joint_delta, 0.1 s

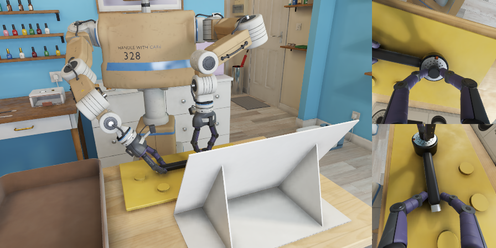R joints 64 -6 -70 31 -62 6 108, 438 61 29, -7 64 -76, 99 11 0, 25, tips 0 -21 146, 0 20 147. L joints 94 23 -114 95 -67 1 105, 391 208 65, -1 0 -100, -55 83 0, 20, tips 0 18 146, 0 -18 146. Torso joints 552. Base. Camera 1210 140 501, -92 1 -38, 2 100 -4

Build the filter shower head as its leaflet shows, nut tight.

R500500500501500500500499t500500500i500500500 L532485447508543523244485t500493498i500513496 B500500500
